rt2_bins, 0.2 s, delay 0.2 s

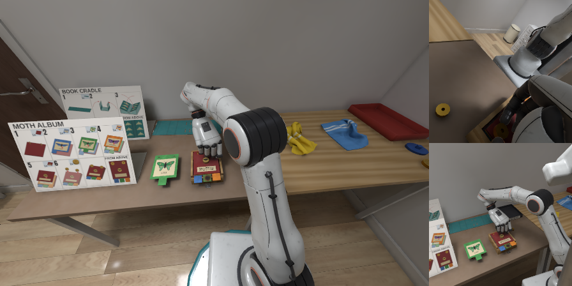R 496 199 54, 2 -1 -100, -86 -51 -1, 11, tips 24 43 154, 25 90 155, 9 62 101, -14 57 89, -30 55 81. Base. Camera 23 162 594, 71 4 -70, 6 -100 0

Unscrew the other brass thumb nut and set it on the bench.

0 128 128 128 128 128 132 255 129 134 125 129 125 125 128 128 125 127 128 125 128 128 126 128 128 128
